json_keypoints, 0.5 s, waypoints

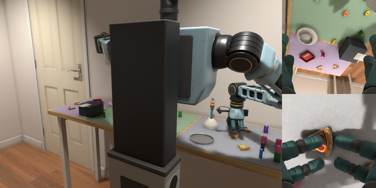R 448 -172 816, -1 0 -100, 92 40 -1, 13, tips 19 -14 109, 19 15 109, -19 15 109, -19 -14 109. L 511 500 1101, -6 16 -99, -94 -34 0, 112, tips 19 66 131, 19 -66 131, -19 -66 131, -19 66 131. Base. Camera -624 -338 1245, 81 54 -22, 56 -83 -1
{"right": {"points": [448.7, -171.5, 935.6, 433.0, -178.5, 815.7, 463.1, -165.4, 815.5], "thumb": [18.6, -14.4, 109.2], "index": [18.6, 14.5, 109.1], "middle": [-18.6, 14.5, 109.1], "ring": [-18.6, -14.3, 108.7]}, "left": {"points": [517.3, 480.6, 1219.0, 448.5, 477.5, 1100.6, 572.5, 521.8, 1100.7], "thumb": [18.6, 66.1, 131.0], "index": [18.6, -66.1, 131.0], "middle": [-18.6, -66.1, 131.0], "ring": [-18.6, 66.1, 131.0]}, "base": [0.0, 0.0, 0.000]}

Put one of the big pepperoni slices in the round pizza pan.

{"right": {"points": [446.9, -171.6, 919.7, 432.3, -177.9, 799.6, 462.3, -164.8, 799.8], "thumb": [18.6, -14.6, 109.3], "index": [18.6, 15.0, 108.8], "middle": [-18.6, 15.0, 108.8], "ring": [-18.6, -14.5, 108.9]}, "left": {"points": [516.9, 480.5, 1219.1, 448.1, 477.4, 1100.8, 572.1, 521.8, 1100.8]}, "base": [-0.1, 0.2, 0.000]}
